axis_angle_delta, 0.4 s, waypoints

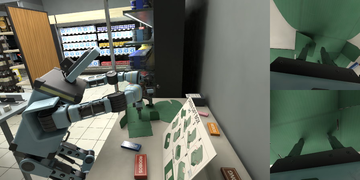R 575 31 15, 1 0 -100, -11 -99 0, 79. L 695 122 53, -3 -27 -96, -10 -96 27, 40. Base. Camera 386 -961 604, 16 92 -35, 98 -19 -7

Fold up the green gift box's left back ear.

right position: 0.0 0.0 -1.4; rotation: 0.00 0.89 0.46 0.2; gripper: 8.0
left position: 1.6 5.5 1.0; rotation: 1.00 -0.09 0.00 15.7; gripper: 1.4
base: 0.0 0.0 0.0
